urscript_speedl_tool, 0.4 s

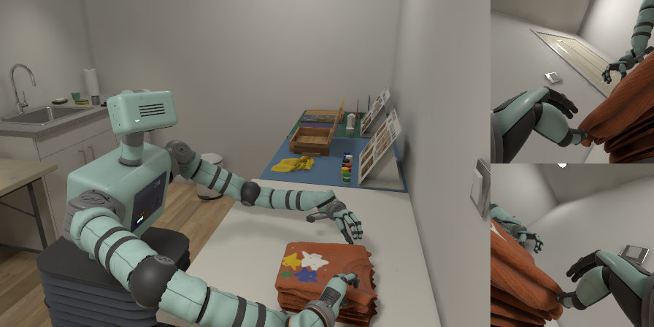R 218 580 686, 59 57 57, 41 -82 39, 30, tips 13 18 104, 18 61 105, 3 61 106. L 295 586 918, 21 57 -80, -15 82 55, 30, tips 13 -18 104, 18 -61 105, 3 -60 105. Base. Camera 690, -1 35 94, 100 3 0

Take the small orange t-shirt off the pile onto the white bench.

speedl(in_tool([0.007, 0.003, 0.003, -0.02, 0.02, -0.01]), a=5) # right
rq_move(160) # right
set_thumb([0.000, 0.000, 0.000]) # right
set_index([0.000, 0.000, 0.000]) # right
set_middle([0.000, 0.000, 0.000]) # right
speedl(in_tool([0.005, -0.001, 0.006, 0.02, 0.03, 0.02]), a=5) # left
rq_move(160) # left
set_thumb([0.000, 0.000, 0.000]) # left
set_index([0.000, 0.000, 0.000]) # left
set_middle([0.000, 0.000, 0.000]) # left
set_base([0.000, 0.000, 0.000])
